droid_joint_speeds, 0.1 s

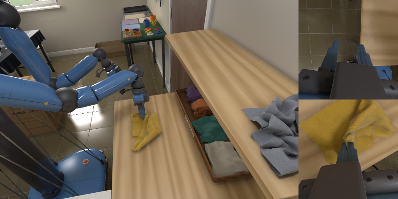R joints -29 40 54 -17 -103 38, 588 -4 68, 0 -32 -95, -20 -93 32, 2. L joints 13 -1 118 9 -94 -20, 493 276 90, 41 -6 -91, -16 -99 0, 40. Torso joints 662. Base. Camera 590 -597 668, 5 76 -65, 99 -13 -8

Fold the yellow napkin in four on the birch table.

[-0.13, 0.29, -0.86, -0.10, 0.40, 0.27, 0.95, -0.02, 0.00, 0.01, -0.01, 0.00, 0.01, 0.57, 0.000, 0.000, 0.000, 0.00]
